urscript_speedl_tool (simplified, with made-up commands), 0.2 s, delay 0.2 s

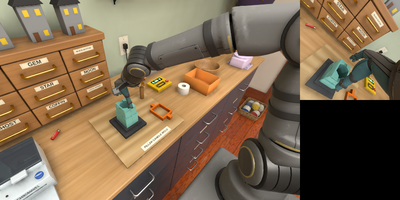R -98 359 429, 1 100 1, -61 0 79, 81, tips 13 -8 104, 18 87 105, 3 87 106. Base. Camera 513, 0 65 76, 100 0 0

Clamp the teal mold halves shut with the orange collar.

speedl(in_tool([-0.164, 0.034, 0.068, -0.01, 0.03, 1.45]), a=5)
rq_move(0)
set_thumb([0.000, 0.000, 0.000])
set_index([0.000, 0.000, 0.000])
set_middle([0.000, 0.000, 0.000])
set_base([0.000, 0.000, 0.00])
